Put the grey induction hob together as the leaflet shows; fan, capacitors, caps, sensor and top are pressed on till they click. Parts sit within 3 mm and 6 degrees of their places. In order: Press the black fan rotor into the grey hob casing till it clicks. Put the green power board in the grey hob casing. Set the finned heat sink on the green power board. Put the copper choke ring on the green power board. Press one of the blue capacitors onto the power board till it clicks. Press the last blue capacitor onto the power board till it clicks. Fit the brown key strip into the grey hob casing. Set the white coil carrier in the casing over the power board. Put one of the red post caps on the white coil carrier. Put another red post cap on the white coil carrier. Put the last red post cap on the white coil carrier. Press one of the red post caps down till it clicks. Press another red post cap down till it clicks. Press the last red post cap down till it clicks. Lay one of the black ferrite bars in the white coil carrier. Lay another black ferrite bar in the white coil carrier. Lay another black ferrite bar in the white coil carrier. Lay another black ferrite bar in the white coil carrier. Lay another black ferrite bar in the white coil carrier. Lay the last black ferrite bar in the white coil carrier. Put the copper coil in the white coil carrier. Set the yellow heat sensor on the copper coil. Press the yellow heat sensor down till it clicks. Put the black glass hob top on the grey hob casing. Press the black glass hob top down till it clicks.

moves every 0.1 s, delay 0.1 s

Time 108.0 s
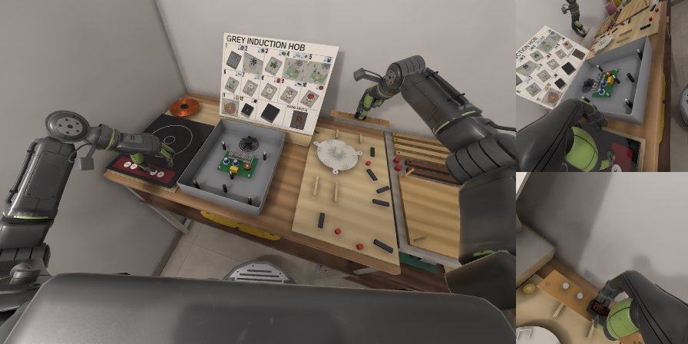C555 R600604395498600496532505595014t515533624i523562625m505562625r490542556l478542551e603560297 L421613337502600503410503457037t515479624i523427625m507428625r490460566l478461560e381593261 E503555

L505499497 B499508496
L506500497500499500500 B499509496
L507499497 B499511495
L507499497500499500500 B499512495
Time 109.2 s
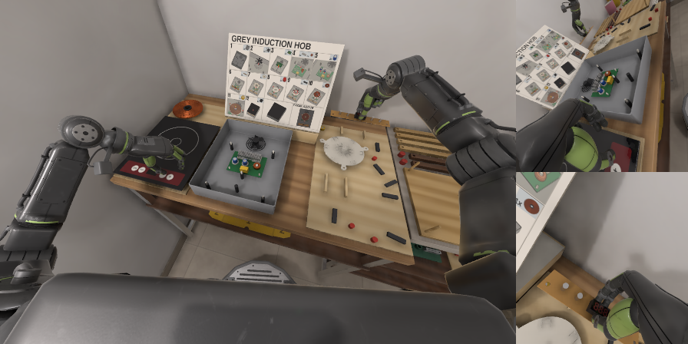C555 R600604395498600496532505595014t515533624i523562625m505562625r490542556l478542551e602560297 L432613334502600503412503452037t515479624i523427625m507428625r490460566l478461560e382596261 E503555

L511500497 B498517492
L511499496500499500500 B498517493
L511499496500498500500 B498517493
L510499497500498500500 B498516493
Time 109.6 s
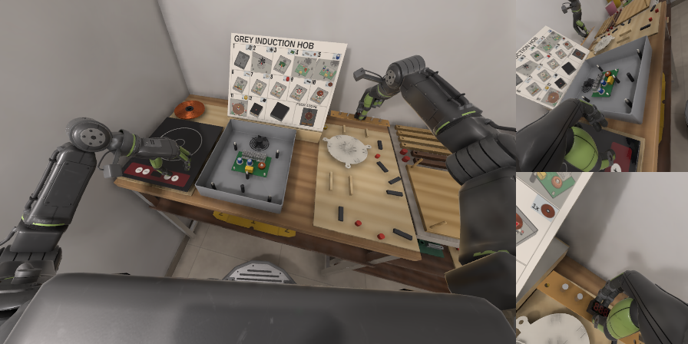C555 R600604395498600496532505595014t514533624i523562625m505562625r490543556l478542551e603560297 L436613333502600503413503451037t515479624i523427625m507428625r490460566l478461560e384597261 E503555

L510499497500498500500 B499516493
L511499497 B499516493
L511499497500499500500 B498515493
L509499497500499500500 B498514493
